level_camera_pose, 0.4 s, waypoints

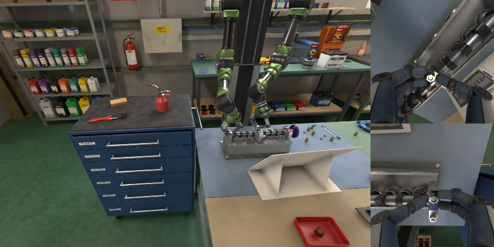R 263 646 852, -1 100 0, -99 -1 -17, 17, tips 0 -17 129, 12 17 130, -12 17 130. L 446 646 908, -1 100 0, 60 1 -80, 13, tips 0 15 129, 12 -16 130, -12 -15 130. Base. Camera 802, -1 56 83, 100 2 0
R566662463499600500401499483017t500500500i500500500m500500500 L612661477499600500560501420013t500500500i500500500m500500500 B500500500

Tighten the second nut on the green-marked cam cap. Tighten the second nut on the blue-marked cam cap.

R566662463500600500465500406008t500505500i500496500m500494500 L612662477500600500600500508004t500496501i500505500m500505500
